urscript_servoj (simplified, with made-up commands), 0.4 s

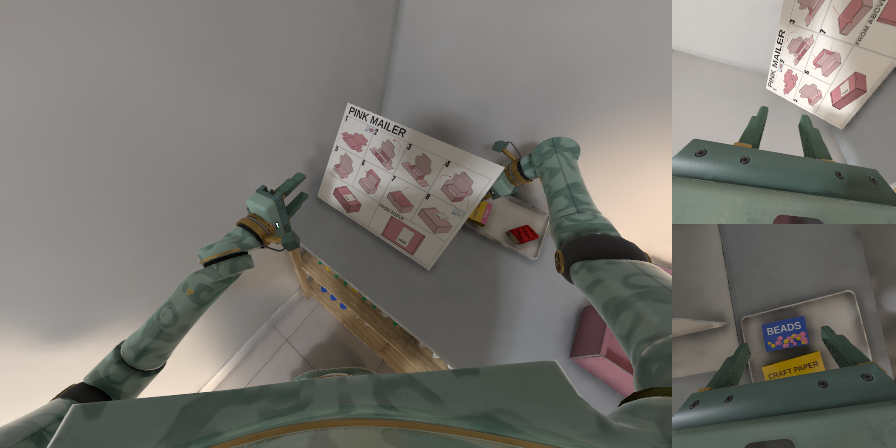R joints 51 35 -4 45 85 -98 -38, 596 -462 843, 33 36 -87, 71 -70 -1, 99. L joints 16 26 -37 124 8 -33 -53, 498 46 1003, 82 -58 -5, -6 -1 -100, 44. Torso joints 329. Base. Camera 143 -5 1355, 58 -4 -81, -8 -100 0
right: servoj([0.8821, 0.6085, -0.0717, 0.7811, 1.4792, -1.7100, -0.6712])
right: rq_move(26)
left: servoj([0.2826, 0.4533, -0.6438, 2.1581, 0.1327, -0.5684, -0.9170])
left: rq_move(153)
set_torso([0.329])
set_base([0.000, 0.000, 0.0000])

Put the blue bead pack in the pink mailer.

right: servoj([0.9552, 0.5420, -0.1145, 0.5727, 1.3735, -1.5476, -0.8174])
left: servoj([0.2828, 0.4541, -0.6442, 2.1581, 0.1332, -0.5671, -0.9172])
set_base([0.000, 0.000, -0.0001])
